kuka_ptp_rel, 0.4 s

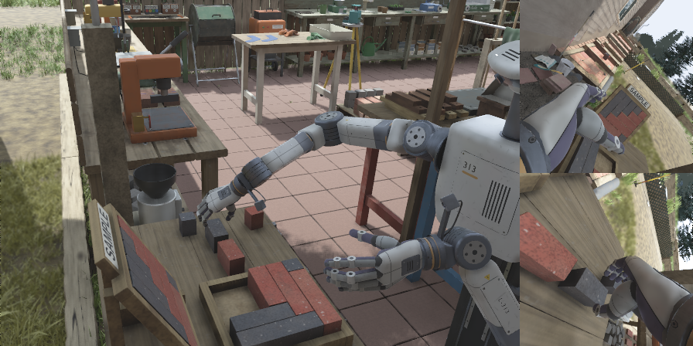R joints 24 78 -37 93 38 -54 30, 520 -601 95, -7 -40 -91, 98 -18 0, 62, tips 15 8 124, 21 86 125, 4 85 125, -12 86 121, -27 89 109. L joints 34 15 -31 127 11 -67 109, 561 -4 378, 43 -89 -16, -90 -44 3, 96, tips 15 12 123, 21 -106 124, 4 -106 125, -13 -107 122, -28 -104 102. Torso joints 780. Base. Camera 1086 492 887, -49 -74 -45, -84 54 4

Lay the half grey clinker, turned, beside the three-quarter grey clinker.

R: PTP_REL {A1 -1.36, A2 -2.03, A3 -0.69, A4 -1.94, A5 -2.67, A6 1.94, A7 1.30}
R: GRIP(60.4)
R: SET_thumb({thumb_x -0.1, thumb_y 2.2, thumb_z 0.0})
R: SET_index({index_x 0.0, index_y -2.2, index_z 0.0})
R: SET_ring({ring_x 0.0, ring_y -1.8, ring_z 0.0})
R: SET_little({little_x 0.0, little_y -2.9, little_z 0.0})
L: PTP_REL {A1 -0.04, A2 0.05, A3 0.04, A4 0.12, A5 0.02, A6 -0.03, A7 0.01}
